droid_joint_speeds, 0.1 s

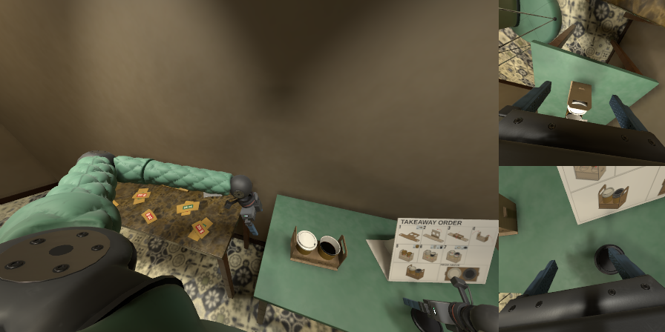R joints 44 80 -83 123 -136 42 38, 556 -431 128, 38 15 -91, 37 -93 0, 96. L joints 55 65 -81 133 65 -63 -7, 523 204 234, 9 -32 -94, 96 27 0, 110. Torso joints 925. Base. Camera 136 39 876, 69 36 -63, 47 -89 0

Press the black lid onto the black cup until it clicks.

[-0.22, 0.08, 0.02, -0.25, -0.19, -0.24, 0.41, 0.13, 0.00, 0.00, 0.00, 0.00, 0.00, 0.00, 0.00, 0.00, 0.000, 0.000, 0.000, 0.00]
